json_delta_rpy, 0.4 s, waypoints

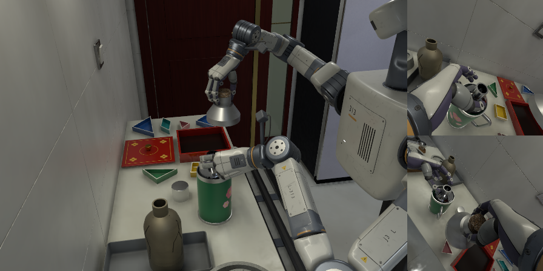R 436 -307 329, 0 0 -100, 92 40 0, 42, tips 15 17 125, 24 74 125, 5 74 125, -10 43 56, -22 42 51. L 499 -113 226, 22 -84 -49, -97 -26 2, 60, tips 15 -9 125, 24 -85 126, 6 -84 125, -10 -40 64, -21 -39 59. Base. Camera 637 697 750, -11 -87 -48, -99 15 -4

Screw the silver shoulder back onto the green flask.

{"right": {"position": {"x": 20.0, "y": 52.3, "z": -5.7}, "rotation": {"roll": 0.0, "pitch": 0.0, "yaw": 6.4}, "grip": 0.28, "thumb": {"thumb_x": 1.0, "thumb_y": 30.0, "thumb_z": -8.0}, "index": {"index_x": -2.0, "index_y": -14.0, "index_z": -3.0}, "middle": {"middle_x": 0.5, "middle_y": -14.7, "middle_z": -5.4}, "ring": {"ring_x": 0.4, "ring_y": -1.3, "ring_z": 1.4}, "little": {"little_x": 0.7, "little_y": -0.7, "little_z": 0.9}}, "left": {"position": {"x": -12.8, "y": 52.3, "z": -31.7}, "rotation": {"roll": -10.6, "pitch": -3.4, "yaw": 1.2}, "grip": 0.64, "thumb": {"thumb_x": 0.1, "thumb_y": 0.7, "thumb_z": 0.2}, "index": {"index_x": 0.0, "index_y": -0.6, "index_z": 0.1}, "middle": {"middle_x": 0.0, "middle_y": 0.1, "middle_z": 0.0}, "ring": {"ring_x": 0.0, "ring_y": 0.0, "ring_z": 2.0}, "little": {"little_x": 0.4, "little_y": 0.0, "little_z": 0.5}}, "base": {"forward": -0.1, "left": -0.1, "turn_left": 0.0}}
